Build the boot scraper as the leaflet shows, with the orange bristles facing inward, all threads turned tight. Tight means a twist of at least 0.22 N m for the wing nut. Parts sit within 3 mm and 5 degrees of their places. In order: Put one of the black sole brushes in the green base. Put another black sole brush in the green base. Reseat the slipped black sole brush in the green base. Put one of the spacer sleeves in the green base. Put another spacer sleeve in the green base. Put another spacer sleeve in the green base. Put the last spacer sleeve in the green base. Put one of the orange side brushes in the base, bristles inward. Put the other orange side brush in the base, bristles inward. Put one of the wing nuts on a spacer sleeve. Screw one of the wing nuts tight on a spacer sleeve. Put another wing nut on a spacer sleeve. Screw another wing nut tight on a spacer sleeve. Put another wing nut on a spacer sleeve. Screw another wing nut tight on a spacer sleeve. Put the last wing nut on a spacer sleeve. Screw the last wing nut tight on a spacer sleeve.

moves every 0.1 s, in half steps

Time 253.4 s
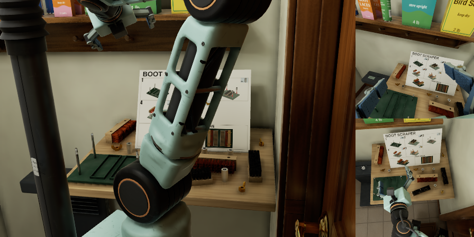C521 R459532506503544590593467513138e513501376

hold
B499502500
B497507500
B493515500
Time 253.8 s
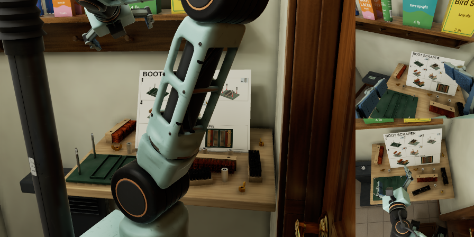C521 R457532506503544590593467513138e512501376

B490522500
B487526500
B486529500
B485532500
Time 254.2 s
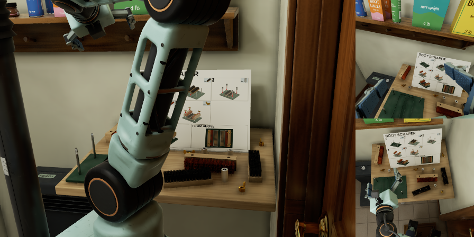C521 R444532508503544590593467513138e500501377

B484533500
B485531500
B487528500
B489523500
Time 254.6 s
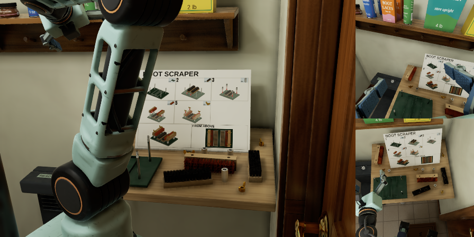C521 R429532510504544590593466513138e485501379

B492517500
B495511500
hold
hold
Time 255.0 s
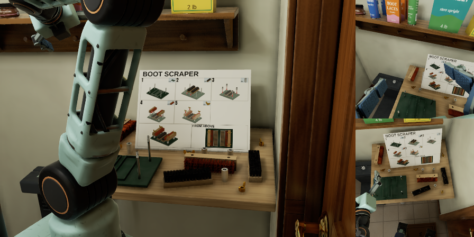C521 R424532511504544590593466513138e479501380

hold
hold
hold
hold
R530518497499504504491
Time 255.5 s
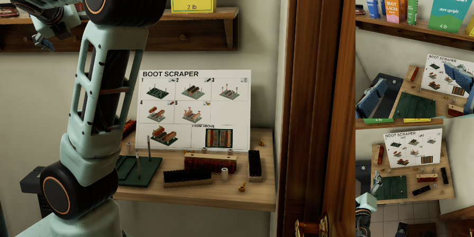C521 R425532510504544590593467513138e479501380

R562540492496508507479
R586554489495510512500
R599560488496512514471
R602562487495514512500e532528461
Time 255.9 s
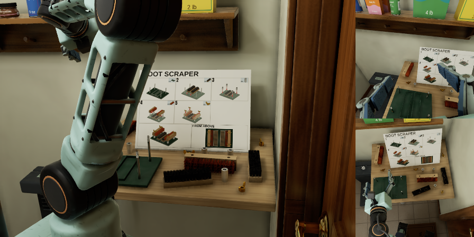C521 R443542509506547588596475507108e485505372

R600564487493514512484e528526467
R603566488493514512500e521526467
R603564488495514512481e518524468
R600562487495514512500
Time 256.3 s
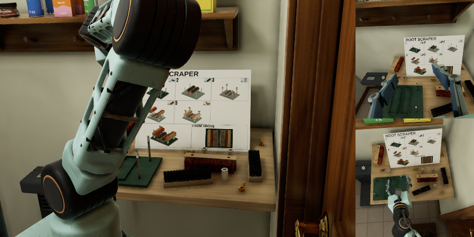C521 R466557506510551585599484498086e490511365

R600562487494514514480
R602564487494514514500
R601562489493514512483e512514490
R591556490495514510500e513512496
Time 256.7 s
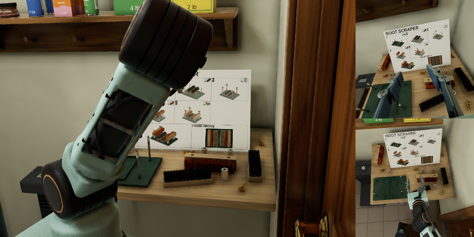C521 R488570503513556582599494488061e493516360

R579550491497512509492e515508500
R562538492496510507500e511504501
R542524494497506505500
R522512498
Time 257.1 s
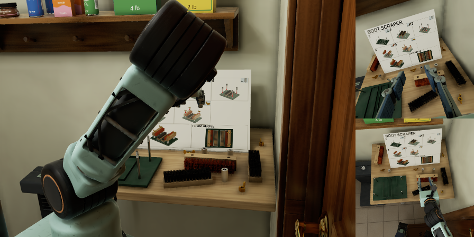C521 R501579502515559580598500482053e497518360

hold
hold
hold
hold
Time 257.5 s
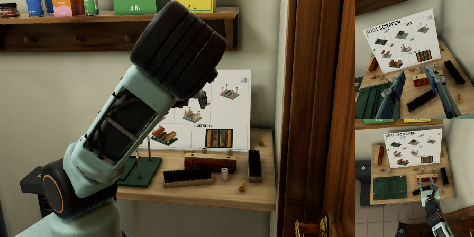C521 R503580502515559580598500481053e497518360

R500498500
R504496501499502498500
R509492503501504498500e481482506
R512488507503504497500e471476508
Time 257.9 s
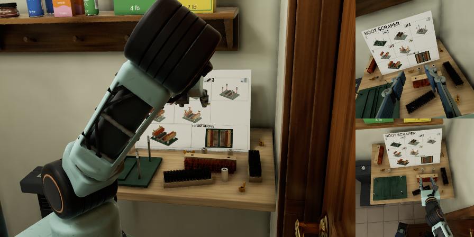C521 R504578502517558580598499480053e495516361

R519484509503504497500e465474510
R522480512505504494500e460470514
R525476514506504492500e454464520
R527476513506506492500e447460526
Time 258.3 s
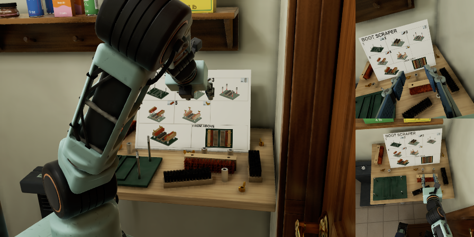C521 R509574505522554581597495477053e486510364

R532476516504506493500e441458532
R532478518504504493500e437460541
R533480520504504493500
R531484522503504491500
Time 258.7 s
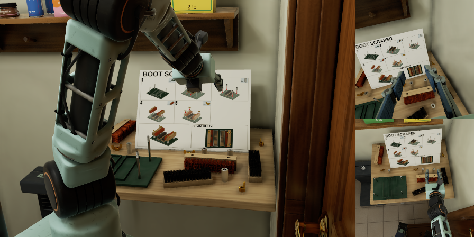C521 R516569509528550582596490473053e475502372

R534490523503502491500
R532498524500500492500e431468583
R534504523498500494500e445478583
R534512523498500494500e451484589
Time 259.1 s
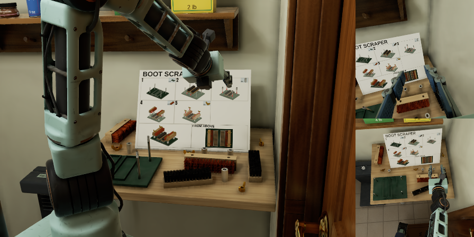C521 R523570514530549582595485473053e460494390

R532522524497500497500e459492595
R533532520496498499500e468500597
R532542516494498500500
R531550512492498502500
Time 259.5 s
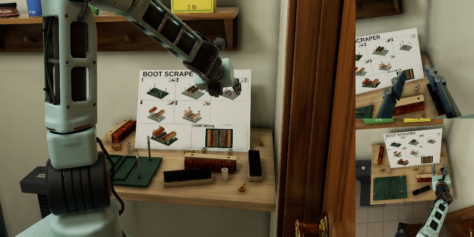C521 R530578519529553580596484476053e453494412

R528556509491496505500
R530564504492496507500
R527566500492496509500
R524566495490498509500
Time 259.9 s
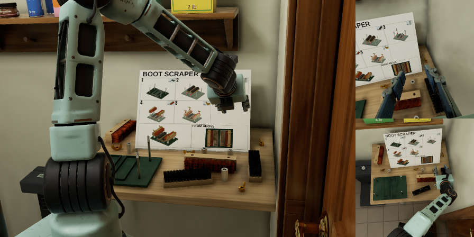C521 R536592519523560577597488480053e454500433

R521564492490498509500e517534572
R517564489491498511500e520536567
R517558487493498510500e523534556
R514554485493500510500e522532546
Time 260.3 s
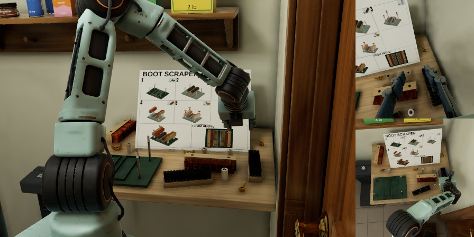C521 R540606517517566573598495482053e458507447

R511544486495500510500e519528536
R507538488496500507500e517524528
R505528490497500505500e513518521
R504518493497500503500
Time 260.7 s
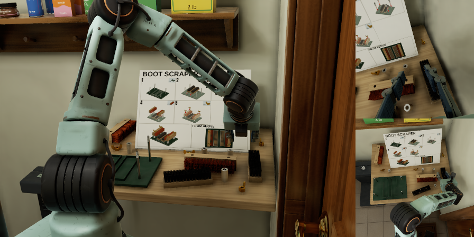C521 R542613514513569571598499482053e462513454

R503508495499500502500
hold
hold
R524528510
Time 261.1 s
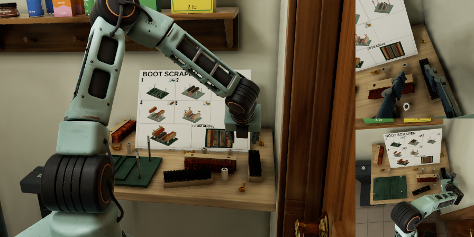C521 R542614514512569571598500482053e463513454

R546556516
R548562515
R534542511499498498500
R518520505
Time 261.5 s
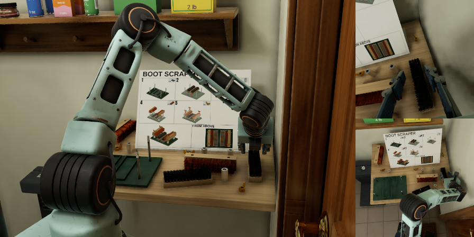C521 R551626517512570571599500484053e472523462

hold
R502500499500502500500
hold
hold
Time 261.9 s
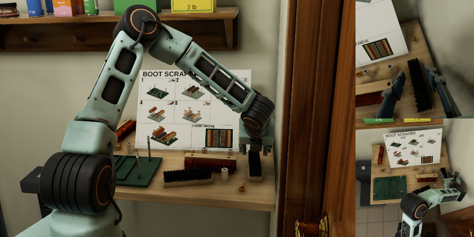C521 R552626517512570571599500483053e473524463

R502522506500502500500
R503544512
R504548513500502500500
R503536510e506528519
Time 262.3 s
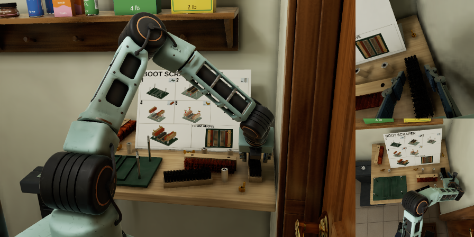C521 R553634519513570570598500482053e475529466

R502526506
R500518506
R501508504
hold
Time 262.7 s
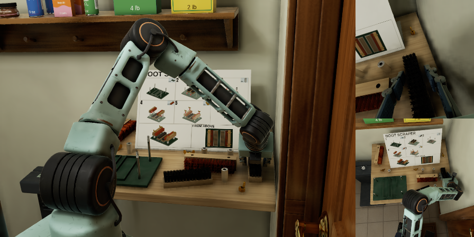C521 R553638520513570571598500482053e476532468

hold
R499500498500500500475
hold
R500500500
hold
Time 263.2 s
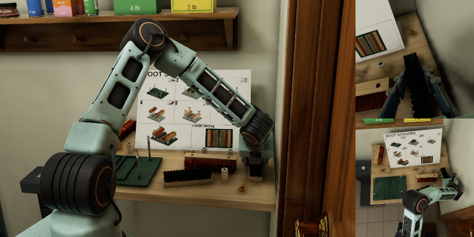C521 R553638520513570571598500482040e476532468

hold
hold
hold
hold
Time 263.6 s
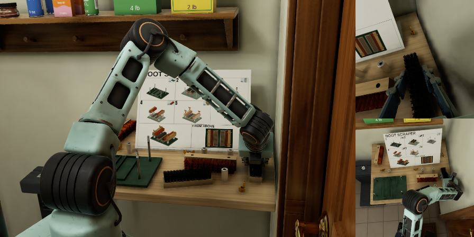C521 R553638520513570571598500482039e476532468

R487466514
R475428528
R459402539
R451400548
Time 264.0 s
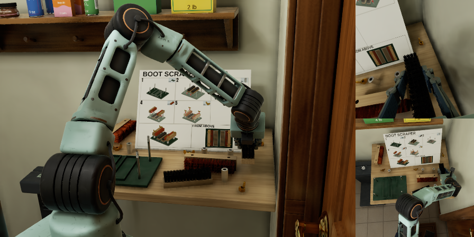C521 R546622527513570570598500482039e468524464

R434410553e428448467
R418422553
R400446550
R389464547500502500500
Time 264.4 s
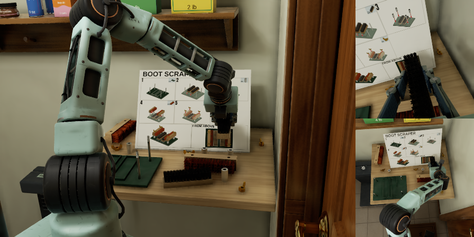C521 R530608537513570570598500481039e453513456

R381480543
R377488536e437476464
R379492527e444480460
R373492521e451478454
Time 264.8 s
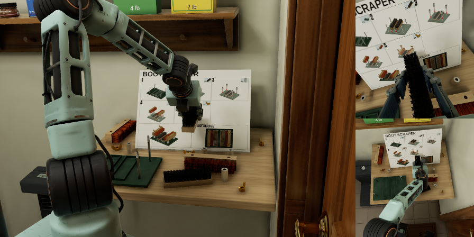C521 R500604546515570570598499480039e439507447

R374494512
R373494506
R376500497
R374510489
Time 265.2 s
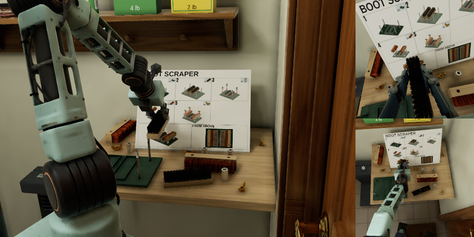C521 R476604546515570570598500480034e431502435

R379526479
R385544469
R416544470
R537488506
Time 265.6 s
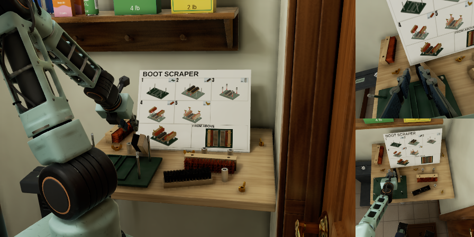C521 R451611541514570570598499481028e415505430

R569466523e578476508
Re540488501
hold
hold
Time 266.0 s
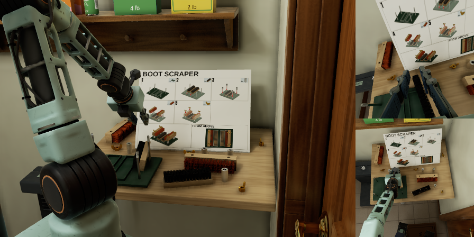C521 R460607544514570570598500481028e425502431

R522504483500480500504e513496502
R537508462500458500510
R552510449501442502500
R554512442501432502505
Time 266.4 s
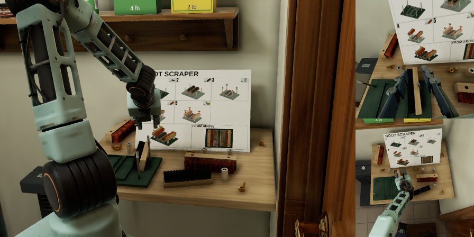C521 R468608536490569571599500514039e431501434

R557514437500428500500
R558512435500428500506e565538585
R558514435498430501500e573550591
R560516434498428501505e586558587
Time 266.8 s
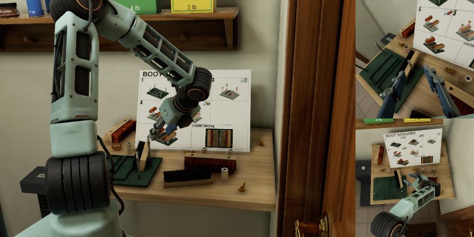C521 R481611521456570556578499563050e445508450

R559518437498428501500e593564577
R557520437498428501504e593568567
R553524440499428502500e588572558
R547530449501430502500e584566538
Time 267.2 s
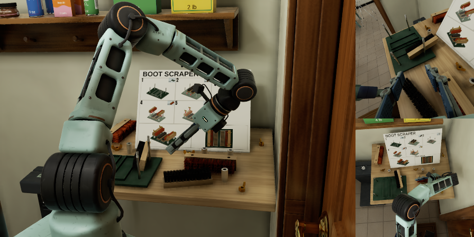C521 R493616508432570524534500594057e465523464

R536538458500434500500e582550516
R524542470500442500500e572538504
R514540483500454500500e553532503
R507534494500470500503e532526503
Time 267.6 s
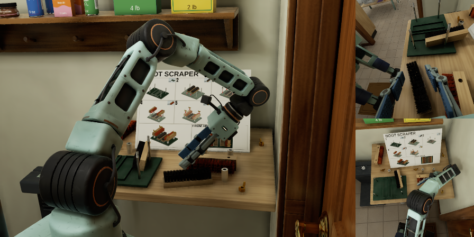C521 R498623503428569498497500600057e480532467

R502518499499484498500e515514502
hold
hold
hold
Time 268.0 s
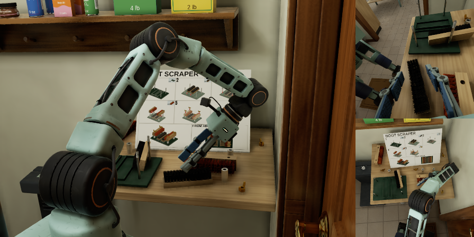C521 R498626502429570493490500599060e482534467

hold
hold
R493530498
R486556496500502500500
R486556496
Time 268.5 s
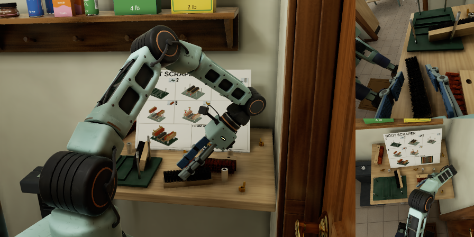C521 R496633502428569493491500600060e483536468

R491540497
R496522499
hold
hold
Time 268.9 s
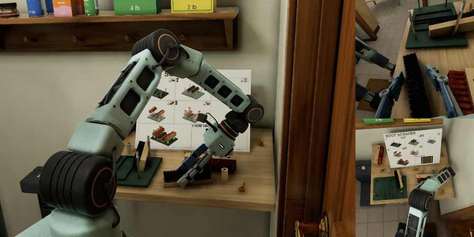C521 R495638502428569493491500600060e483538469

R500498500502500499468
hold
R500500500500500500500
hold
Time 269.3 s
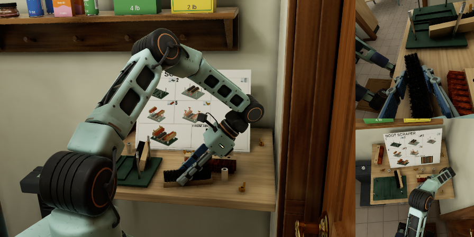C521 R495637502428570494491500600039e483538469

hold
hold
hold
hold
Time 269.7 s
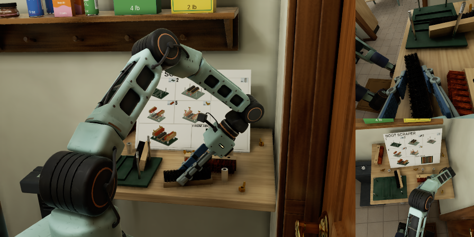C521 R495637502428570494491500600039e483538469

R501464504
R502422508500502500500
R507394517500506500500
R509386524500508500500e487462477
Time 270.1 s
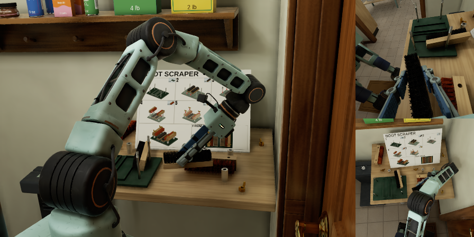C521 R496620504429570496494500600039e481531465

R511382530501510502500
R506382534501512502500e502464466
R492392542501518502500e498462465
R471406557501524502500e479462473
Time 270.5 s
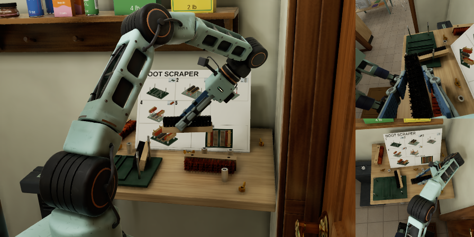C521 R496595513429570504506500600039e479523458

R439450568500530500500
R416494575500538500500
R403526568501542502500
R402542558500546500500
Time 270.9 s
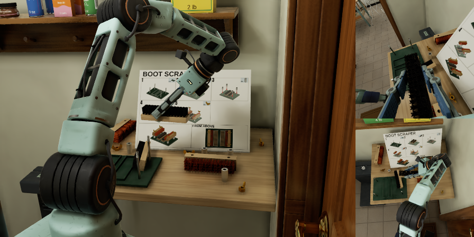C521 R480593527431569521529500596039e468515454

R397548547502552499500
R394548537501558498500
R393546525499566498500
R394546515499568498500
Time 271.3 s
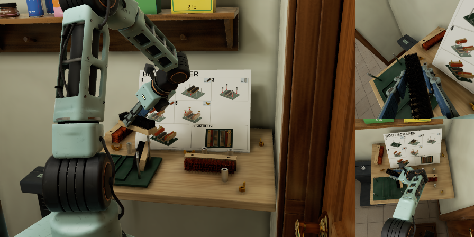C521 R454604537450569552572500569039e453504443

R411546503499566498500e442468436
R428544496500562500500e447480453
R443544492498554501500e454490470
R461542487496546499500e447500484
